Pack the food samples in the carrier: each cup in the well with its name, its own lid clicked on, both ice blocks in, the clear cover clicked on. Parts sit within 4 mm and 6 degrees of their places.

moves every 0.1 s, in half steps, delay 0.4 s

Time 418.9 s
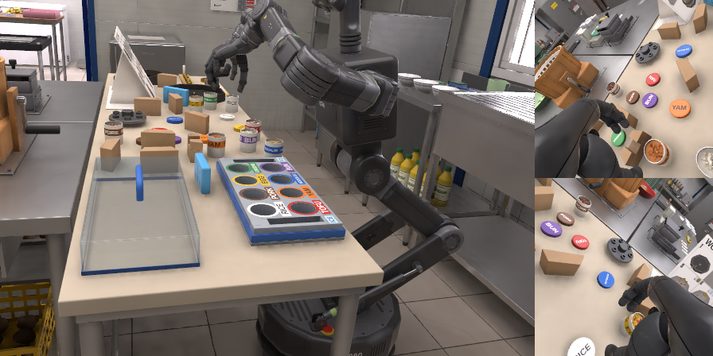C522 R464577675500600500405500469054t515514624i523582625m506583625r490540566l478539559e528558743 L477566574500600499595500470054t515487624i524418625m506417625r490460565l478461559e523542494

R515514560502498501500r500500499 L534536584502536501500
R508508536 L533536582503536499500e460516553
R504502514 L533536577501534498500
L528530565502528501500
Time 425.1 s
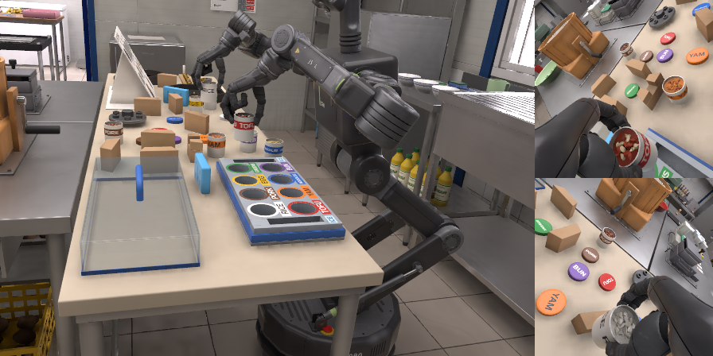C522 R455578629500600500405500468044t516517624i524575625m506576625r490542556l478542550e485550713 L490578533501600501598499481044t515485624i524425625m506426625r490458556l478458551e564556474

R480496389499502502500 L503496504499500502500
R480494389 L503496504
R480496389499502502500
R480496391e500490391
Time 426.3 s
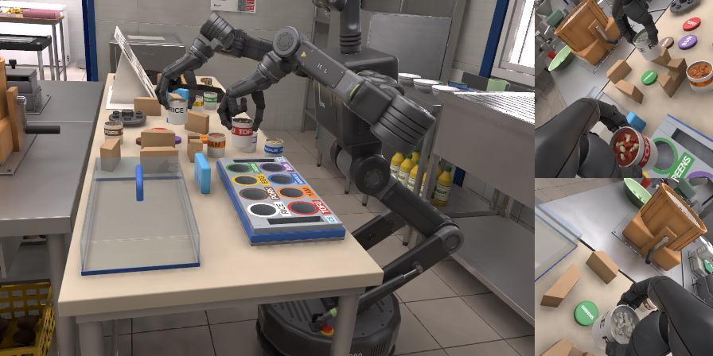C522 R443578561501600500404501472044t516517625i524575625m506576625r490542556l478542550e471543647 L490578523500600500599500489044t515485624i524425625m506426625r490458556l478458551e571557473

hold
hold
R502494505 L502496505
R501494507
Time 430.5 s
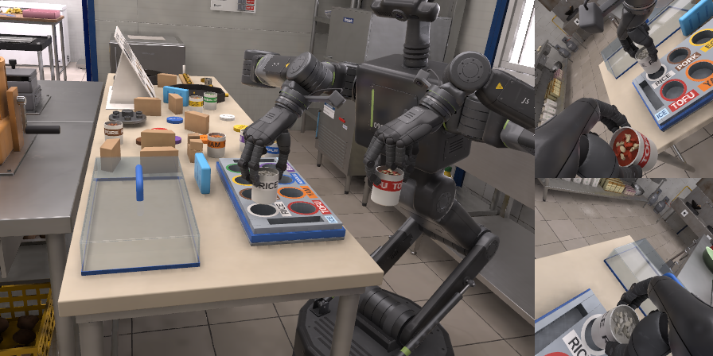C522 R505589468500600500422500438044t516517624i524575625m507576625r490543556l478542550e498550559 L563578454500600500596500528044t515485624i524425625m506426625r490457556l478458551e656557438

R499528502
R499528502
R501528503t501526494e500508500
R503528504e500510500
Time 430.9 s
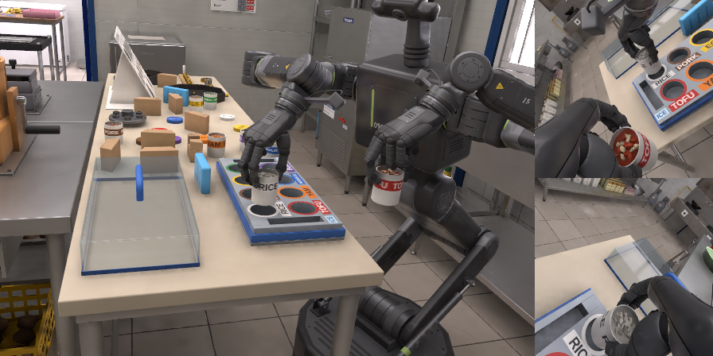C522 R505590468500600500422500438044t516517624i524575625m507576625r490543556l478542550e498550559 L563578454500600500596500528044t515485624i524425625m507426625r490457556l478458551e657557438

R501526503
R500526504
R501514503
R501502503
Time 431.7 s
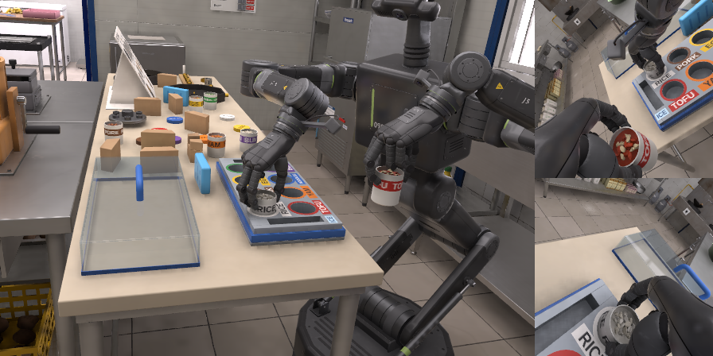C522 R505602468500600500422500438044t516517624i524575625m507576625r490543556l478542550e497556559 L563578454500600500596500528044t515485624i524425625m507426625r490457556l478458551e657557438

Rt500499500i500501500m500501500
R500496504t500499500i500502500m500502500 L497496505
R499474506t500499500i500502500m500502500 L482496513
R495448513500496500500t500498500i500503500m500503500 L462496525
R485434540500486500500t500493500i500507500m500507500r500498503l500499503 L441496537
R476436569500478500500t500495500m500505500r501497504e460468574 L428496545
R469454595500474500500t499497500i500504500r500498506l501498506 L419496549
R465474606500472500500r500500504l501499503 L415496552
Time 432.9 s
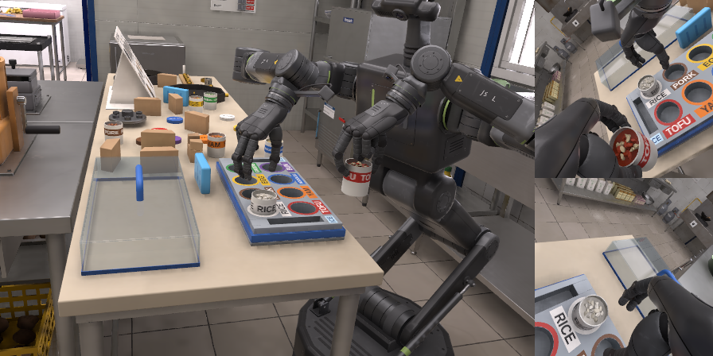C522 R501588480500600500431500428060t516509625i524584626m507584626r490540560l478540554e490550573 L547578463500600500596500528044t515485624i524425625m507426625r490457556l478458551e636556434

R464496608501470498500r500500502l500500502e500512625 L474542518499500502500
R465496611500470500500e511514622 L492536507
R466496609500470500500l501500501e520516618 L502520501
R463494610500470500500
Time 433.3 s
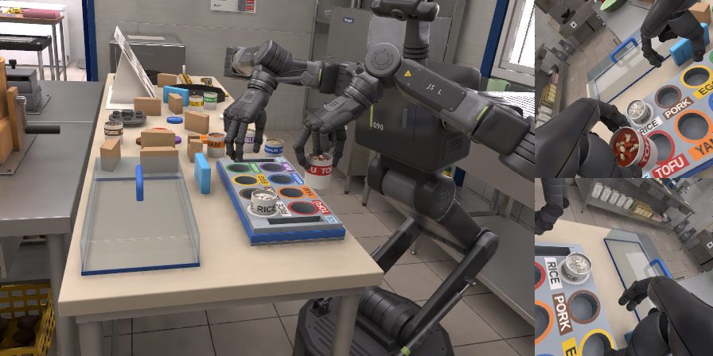C522 R493587503500600499448499415060t515509625i524584626m507584626r490540564l478540557e483554599 L530581472501600500596499528044t515485624i524425625m507426625r490457556l478458551e616555435

R464496608501472498500
R464498608503472499500 L502498501
R464496608502470501500
R464496608500470500500
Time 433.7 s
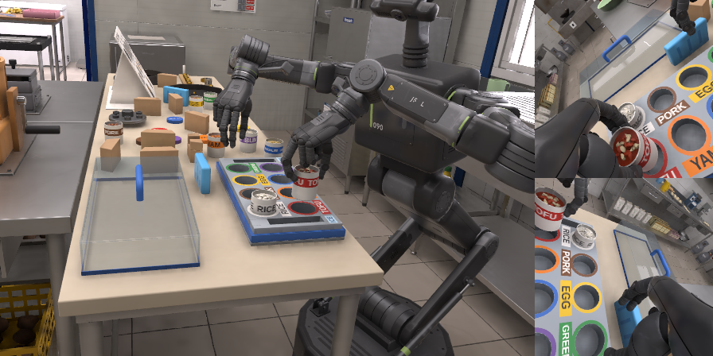C522 R485587526500600499468499405060t515509625i524584626m507584626r490540566l478540559e485556626 L526588474500600500596500528044t516485624i524425625m507426625r490457556l478458551e613559436

R466496604500472500500
R469496595500474500500
R475496575502478501500
R482498554502484501500
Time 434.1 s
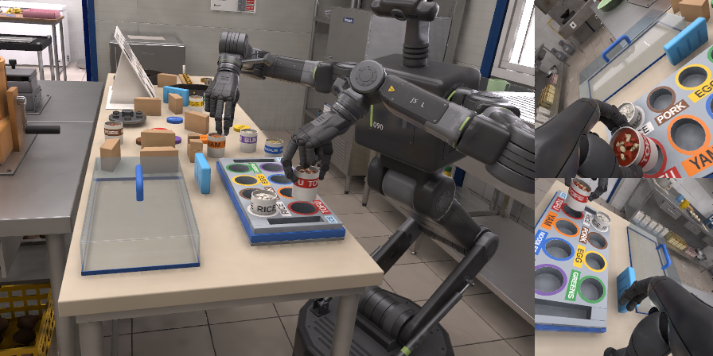C522 R477586549500600500488500401060t515509625i524584626m507584626r490540566l479540559e493559646 L526589475500600500596500528044t516485624i524425625m507426625r490457556l478458551e613559436

R491498529
hold
hold
hold
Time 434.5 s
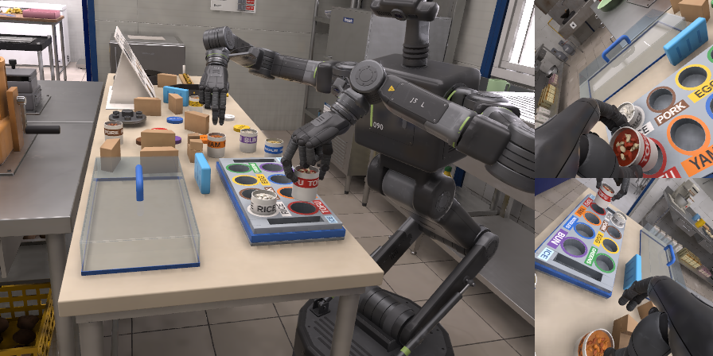C522 R471586568500600499506499400060t515509625i524584626m507584626r490540566l479540559e501560658 L526589475500600500596500528044t516485624i524425625m507426625r490457556l478458551e613559436

hold
hold
R506498497
L504498497
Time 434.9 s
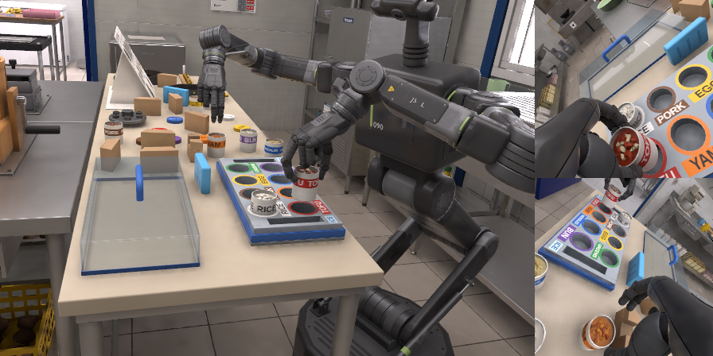C522 R469586572500600499510499400060t515509625i524584626m507584626r490540566l479540559e502560659 L526589475500600500596500528044t516485624i524425625m507426625r490457556l478458551e613559436

hold
hold
hold
R503518499501498498500 L504508497
R503540499 L505522496
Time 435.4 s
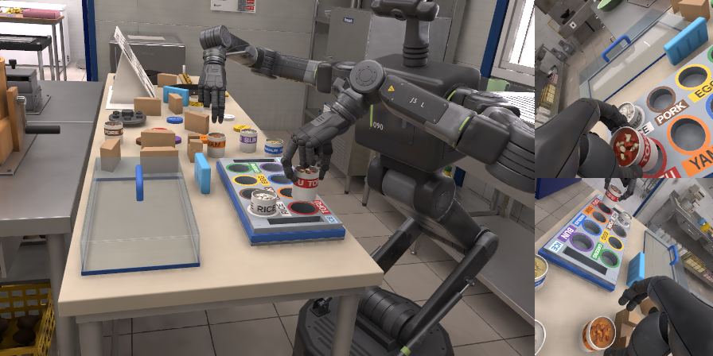C522 R470586572500600500510500400060t515509625i524584626m507584626r490540566l479540559e502560659 L526589474500600500596500528044t516485624i524425625m507426625r490457556l478458551e613559436

R503560499 L504530497
R503564499 L503528499
R503556499 L503526499
R502540501 L503528499
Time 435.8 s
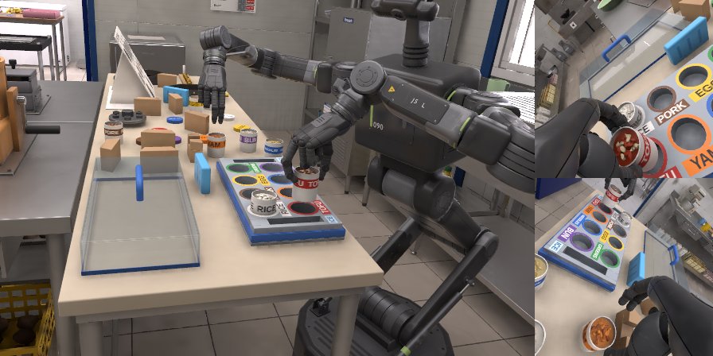C522 R470588572500600500510500401060t515509625i524584626m507584626r490540566l479540559e502560659 L526589474500600500596500528044t516485624i524425625m507426625r490457556l478458551e613559436

R502522501 L503528499
R503506499 L504524500
L504514500
hold
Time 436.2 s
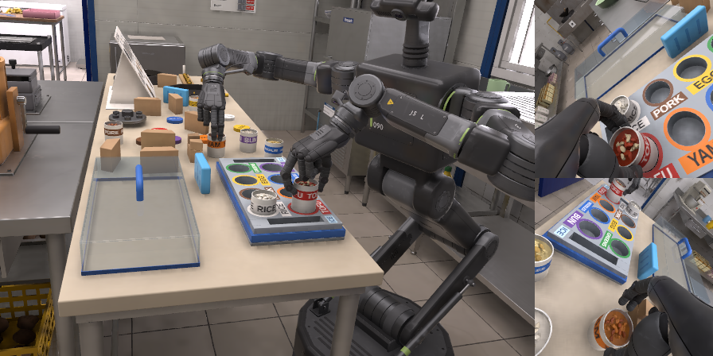C522 R470600572501600500511500401060t515509625i524584626m507584626r490540566l479540559e503562661 L527596474500600500596500528044t516485624i524425625m507426625r490457556l478458551e614563435

L502498501
hold
hold
Rt500505500i500495500m500495500 L501498498t500486498i499507499m500507499
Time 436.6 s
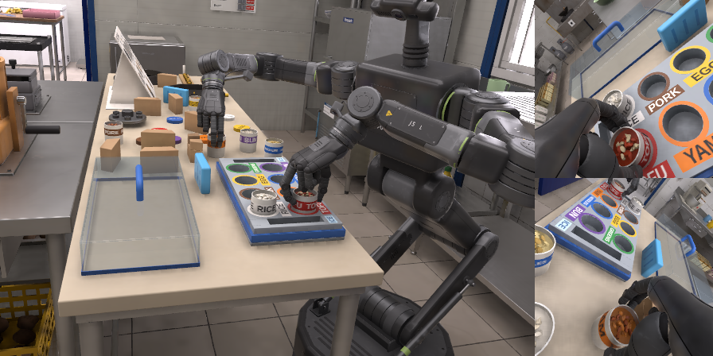C522 R470603572501600500510500401060t515509625i524584626m507584626r490540566l479540559e503563661 L527601474500600500596500528044t516485624i524425625m507426625r490457556l478458551e615565435

R503500499 Lt499500500i500501500m500501500
Ri500495500m500495500 Lt500501500i500499500m500499500
Rt500504500i500495500m500494500 L502494501t500501500i500498500m500498500
Rt500504500i500495500m500494500 L504474497t501501500i500497500m500498500
Rt500499500i500494500m500494500 L505452491500498500500t500502500i500497500m500497500
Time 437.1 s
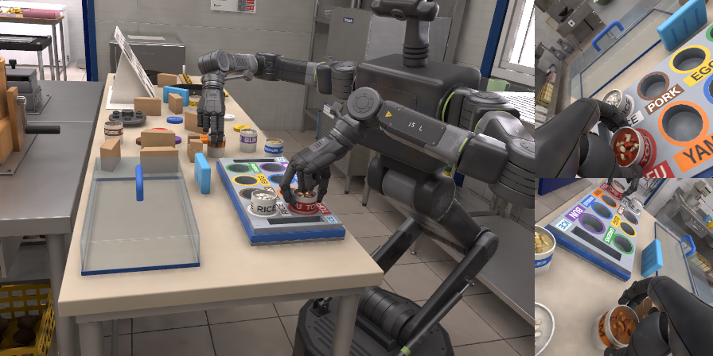C522 R470603572501600500510500401055t515512625i524582626m507582626r490540566l479540559e503563661 L527602474500600500596500528045t516485624i524425626m507425626r490457556l478458551e615565435

Rt500501500i500499500m500498499 L511440467500494500500t500506500i500493500m500492500r500502503l500501503
Rt501512498i499496499m500495498r500500499l500500499 L516438441500490500500t500504500r500501503e531468494
Rt501524496i499493498m499492497r500500497l500500497e500494500 L521454416500488500500t500502500i499496500r500502507l501502506e547476494
Rt502529494i499489498m499488497 L523474403500488500500t500499500l500501503
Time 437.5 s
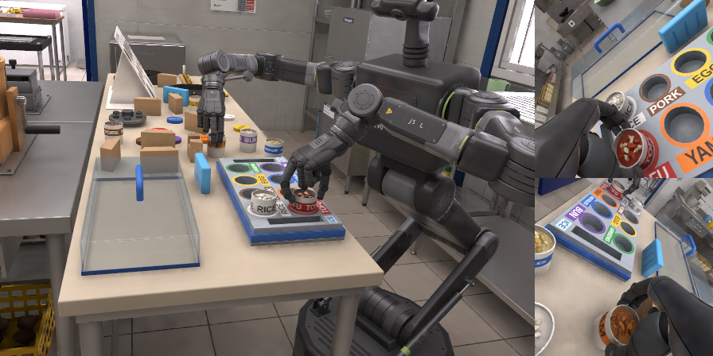C522 R470604572501600500511500401047t515514625i524576626m507577626r490540566l479540559e503563661 L527598473500600500596500528050t516488625i524422626m507423626r490457556l478458551e615565435

Rt502526495i499488498r500500497 L528488394500488500500r500500504
R502492501t502527494i499486497m500486496r500500497l501501498 L528494394500488500500r500500502l500500502
R502470501m500485496l501501498 L525496395500486500500r500500502
R502442501r500500497l500501498 L525496395500486500500
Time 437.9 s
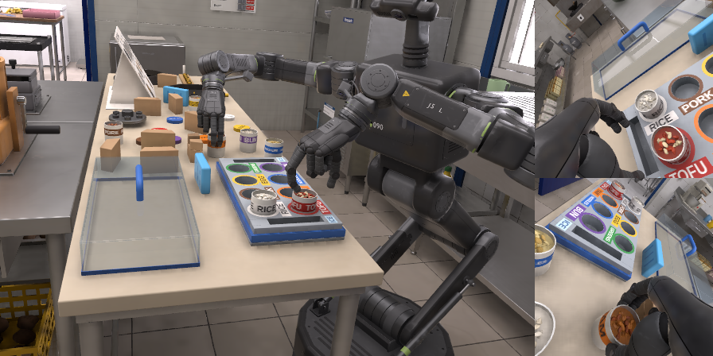C522 R470604572501600500511500401045t515516624i524575625m506576625r490540564l479540557e503563661 L530588460500600500594500534061t516492625i524416626m507416626r490459562l479460555e621559434

R505412496 L525496395500486500500r500501501l500500502
R511398488500504500500i498487498m500486496r500501497l500500498 L527496396499488502500e527496501
R527406462500514500500 L525496395497488501500l501500501
R544428435500524500500r500501498l500501498 L526496393497486501500
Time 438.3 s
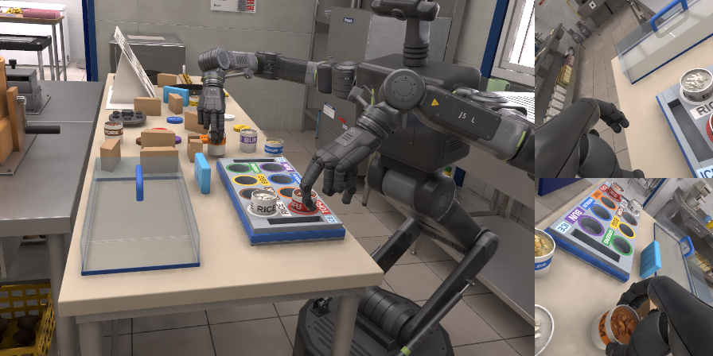C522 R470600572501600500510500401044t515516624i524575625m506575625r490540561l479541555e503562661 L535587438500600500590500543060t516491625i524416626m507416626r490459565l478460558e631560434

R557458415500528500500e468482455 L525496395500486500500
R563480405500528500500e463484446 L527496396500486500500
R566492404500530500500r499501499l500500499e462482436 L523494403499488502500
R566496404500530500500 L521494411497490501500
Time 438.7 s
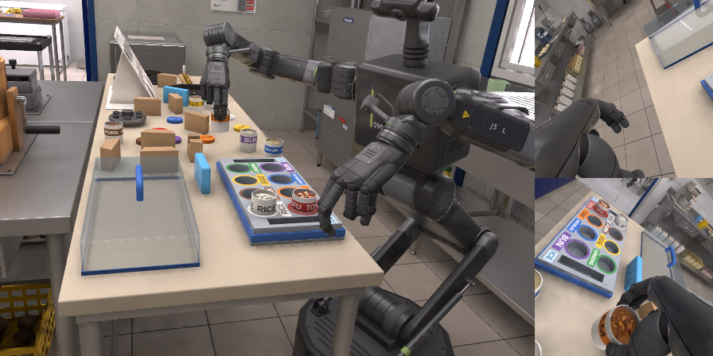C522 R473582567501600500504500400044t515516624i524575625m506575625r490541558l479541552e500560657 L539586416500600500586500551060t516491625i524416626m507416626r490460566l479460559e636560434

R568496405499530502500 L518496430498490499500
R565500406500530500500 L512498452
R566496404498530499500 L507496474497496501500
R566496404498530499500e476468376
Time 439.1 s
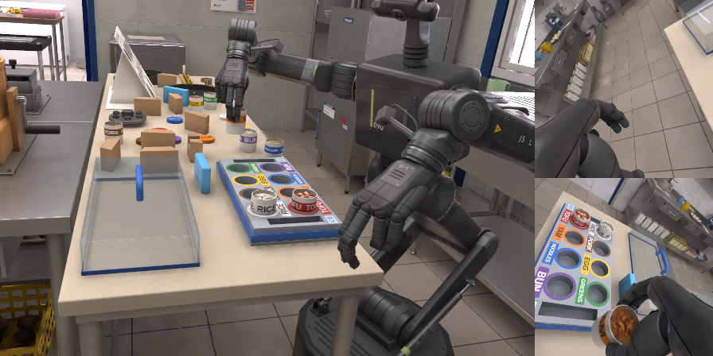C522 R486578547500600500483500401044t515516624i524575626m506575625r490542556l478542551e493556646 L544586394500600501581500559060t516491625i524416626m507416626r490460566l479460559e635560434

R565496406499530502500e488460371
R565498406499530502500e500460366 L501496503500500500500
R565498406497530501500 L501496503
R564504407498530499500
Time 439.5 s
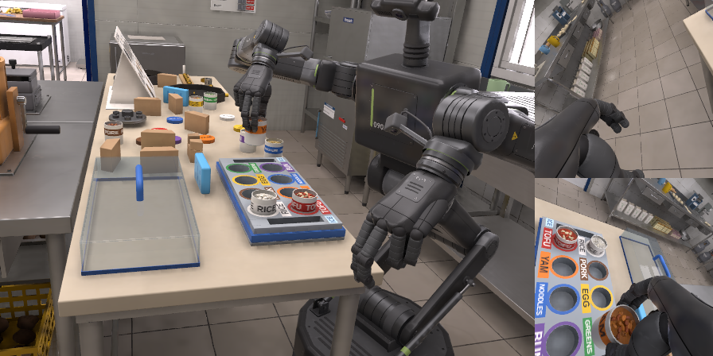C522 R499578526500600500463501407044t515516624i524575626m506575625r489542556l478542551e485552625 L546586385500600500578500562060t516491625i524416626m507416626r490460566l479460559e633559434

R559518416500528500500
R550536429500524500500
R529544459499518502500
R512544486497510501500
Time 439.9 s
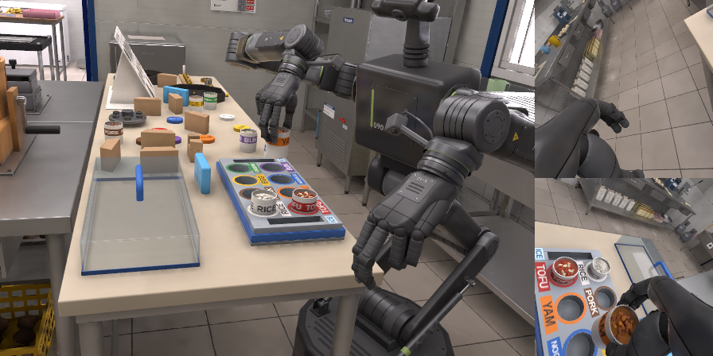C522 R513578506500600500444500417044t515516624i524575626m506575625r489542556l478542551e485544597 L546586385500600500578500562060t516491625i524416626m507416626r490460566l479460559e633559434

R501526503498504499500
hold
hold
hold
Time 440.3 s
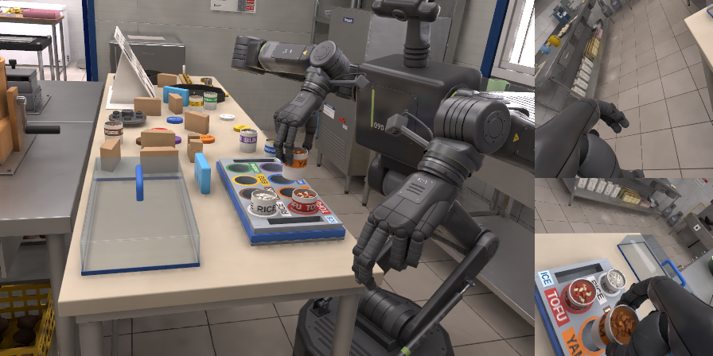C522 R521586493499600500431500427044t515516624i524575626m506575625r489542556l478542551e490544575 L547586385500600500578500562060t516491625i524416626m507416626r490460566l479460559e633559434

hold
hold
R500498504 L500496504
R499498506 L499496506
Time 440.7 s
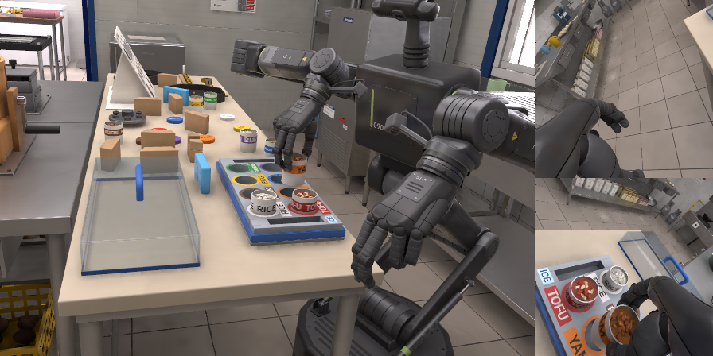C522 R521589493500600500431500428044t515516624i524575626m506575625r489542556l478542551e490546575 L546586385500600500578500562060t516491625i524416626m507416626r490460566l479460559e633559434

hold
hold
hold
R499510502e501500498
R499522502
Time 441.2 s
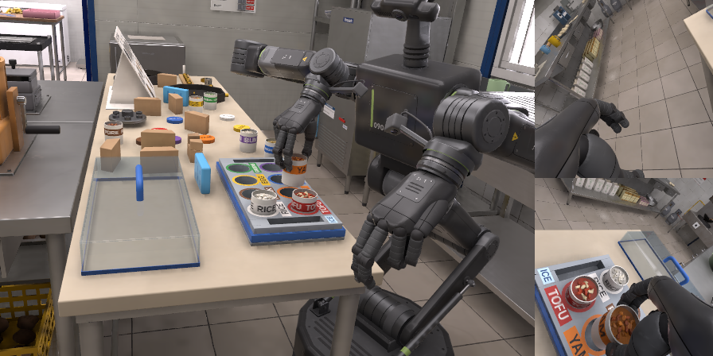C522 R521589493500600500431500428044t515516624i524575626m506575625r489542556l478542551e490546575 L546586385500600500578500562060t516491625i524416626m507416626r490460566l479460559e633559434

R499528502
R499528502
R501528503
R501528503
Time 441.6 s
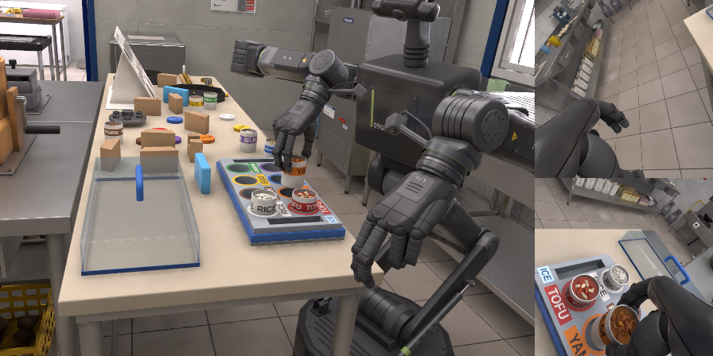C522 R521591493500600500431500428044t515516624i524575626m506575625r489542556l478542551e490546575 L546586386500600500578500562060t516491625i524416626m507416626r490460566l479460559e633559434

R501526503
R501524503
R500514504
hold
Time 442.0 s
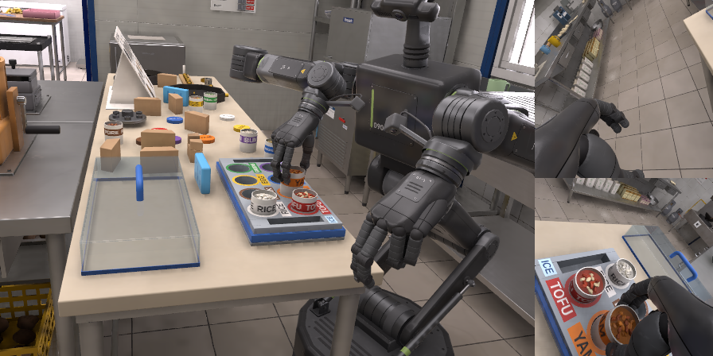C522 R521597493500600500431500428044t515516624i524575626m506575625r489542556l478542551e489549575 L546586386500600500578500562060t516491625i524416626m507416626r490460566l479460559e633559434

hold
hold
R501498503t500514498i499493499m500493498
Rt501500500i500499500m500499500
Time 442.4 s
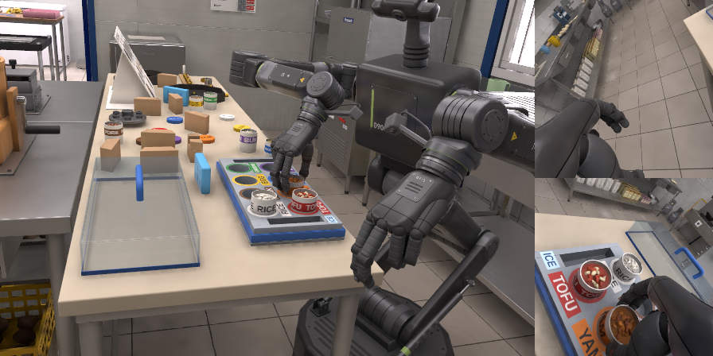C522 R521602493500600500431500428044t515516624i524575626m506575625r489542556l478542551e489553575 L546586386500600500578500562060t516491625i524416626m507416626r490460566l479460559e633559434

Rt500499500i500501500m500501500
R499494502t500499500i500502500m500502500
R500476504t500499500i500502500m500502500
R497454510t500498500i500503500m500503500e501470507
R485438528t500493500i500508500m500507500r500500503l500499503
R472436551500502500500t500496500r500499504
R461450572r501497504l501498506
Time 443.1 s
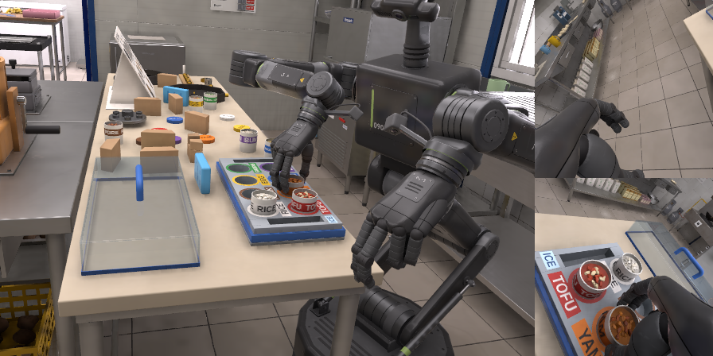C522 R521601493500600500431500428049t515513625i524577626m506577626r489542556l478542551e489553575 L546586386500600500578500562060t516491625i524416626m507416626r490460566l479460559e633559434

R453468586t500501500i499501500r500499505l501499503
R453484586r500500504l500501503
R457490579r500501503l500500502e489504592
R467494562r500500502e495498577
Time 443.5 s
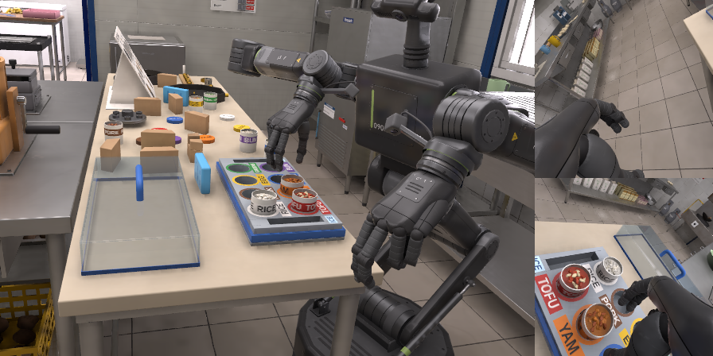C522 R517589500500600500430500428060t515508625i524584626m506584626r490541559l478541554e488546581 L546586385500600500578500562060t516491625i524416626m507416626r490460566l479460559e633559434

R476494544r500500502e499500552
R489498524l501500501
R495498509l501500501
hold
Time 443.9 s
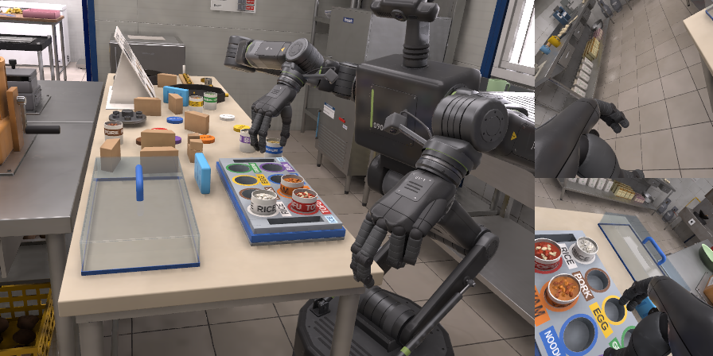C522 R507586517500600499430500428060t515509625i523584626m506584626r490541564l478540558e484547601 L546586386500600500578500562060t516491625i524416626m507416626r490460566l479460559e633559434

Rl500499501
hold
B500498499
B501493494
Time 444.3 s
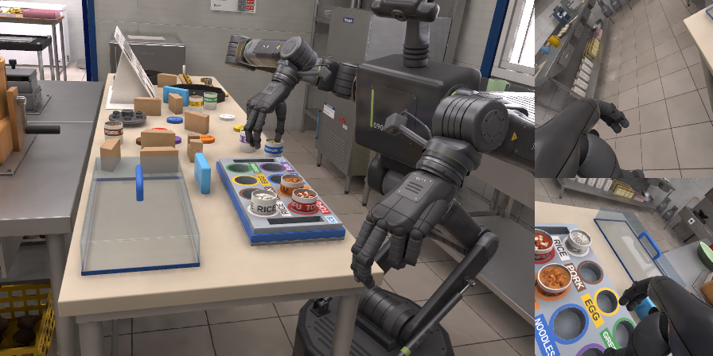C522 R505586521500600500430500428060t515509625i523584626m506584626r490541566l479540559e483547608 L546586385500600500578500562060t516491625i524416626m507416626r490460566l479460559e633559434

B502484488
B503475481
B504468475
B505460468
B505454464
